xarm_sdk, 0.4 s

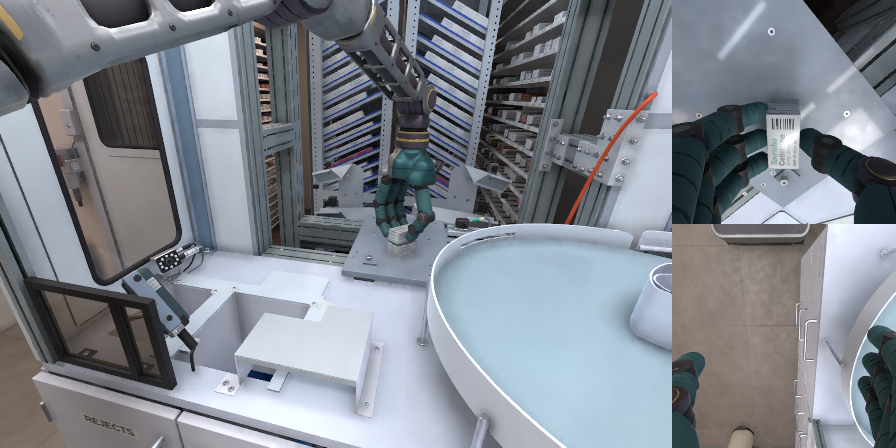R 640 127 299, 0 0 -100, 0 100 0, 202, tips 0 -119 232, 37 116 235, 0 116 235, -37 116 235. L 364 995 95, -1 -1 -100, 70 -71 0, 35, tips 0 32 231, 37 -31 234, 0 -31 234, -37 -31 234. Camera 382 153 449, -23 89 -38, 97 25 0
right.set_servo_cartesian([640.4, 127.0, 299.4, -179.9, -0.1, 180.0])
right.set_gripper_position(850)
right.move_thumb(0.0, -119.0, 232.1)
right.move_index(36.8, 116.4, 234.7)
right.move_middle(0.0, 116.4, 234.7)
right.move_ring(-36.8, 116.4, 234.7)
left.set_servo_cartesian([364.4, 994.9, 95.3, -180.0, 0.5, 44.8])
left.set_gripper_position(146)
left.move_thumb(0.0, 31.9, 231.1)
left.move_index(36.8, -31.0, 234.3)
left.move_middle(0.0, -31.1, 234.0)
left.move_ring(-36.8, -30.8, 234.4)

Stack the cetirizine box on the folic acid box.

right.set_servo_cartesian([640.3, 126.7, 299.6, -179.9, -0.1, 180.0])
left.set_servo_cartesian([364.3, 994.7, 89.6, -179.9, 0.4, 44.8])
left.set_gripper_position(84)
left.move_thumb(0.0, 21.7, 228.1)
left.move_index(36.9, -26.0, 232.4)
left.move_middle(0.0, -25.8, 232.5)
left.move_ring(-36.9, -25.7, 232.5)
